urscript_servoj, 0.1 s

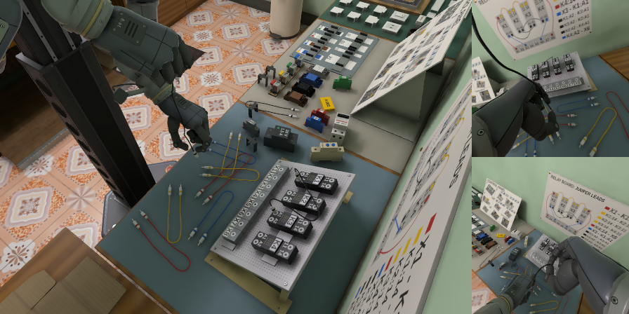R joints 37 92 -52 116 83 -90 70, 399 -31 396, -9 34 -93, 97 26 0, 0, tips 18 39 107, 20 50 108, 6 45 62, -10 43 56, -22 42 51. L joints 52 -11 -101 121 -42 -80 56, 379 -18 144, 25 -26 -93, -95 -26 -18, 9, tips 17 -30 106, 18 -64 108, 7 -44 74, -10 -40 66, -21 -39 60. Torso joints 614. Base. Camera 746 -315 734, -37 46 -80, 82 58 -5
servoj([0.6456, 1.6104, -0.9139, 2.0282, 1.4403, -1.5728, 1.2165]) # right
rq_move(255) # right
set_thumb([0.018, 0.039, 0.107]) # right
set_index([0.020, 0.050, 0.108]) # right
set_middle([0.006, 0.045, 0.062]) # right
set_ring([-0.010, 0.043, 0.056]) # right
set_little([-0.022, 0.042, 0.051]) # right
servoj([0.9056, -0.1935, -1.7586, 2.1052, -0.7366, -1.3974, 0.9820]) # left
rq_move(231) # left
set_thumb([0.017, -0.030, 0.106]) # left
set_index([0.018, -0.064, 0.108]) # left
set_middle([0.007, -0.044, 0.074]) # left
set_ring([-0.010, -0.040, 0.066]) # left
set_little([-0.021, -0.039, 0.060]) # left
set_torso([0.614])
set_base([0.000, 0.000, 0.0000])

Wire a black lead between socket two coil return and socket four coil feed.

set_thumb([0.019, 0.050, 0.100]) # right
set_index([0.021, 0.040, 0.101]) # right
set_middle([0.007, 0.044, 0.063]) # right
set_little([-0.021, 0.042, 0.051]) # right
servoj([0.9099, -0.1958, -1.7599, 2.1042, -0.7363, -1.3955, 0.9790]) # left
rq_move(249) # left
set_thumb([0.018, -0.034, 0.106]) # left
set_index([0.018, -0.060, 0.108]) # left
set_middle([0.007, -0.043, 0.073]) # left
set_base([0.000, 0.000, -0.0002])
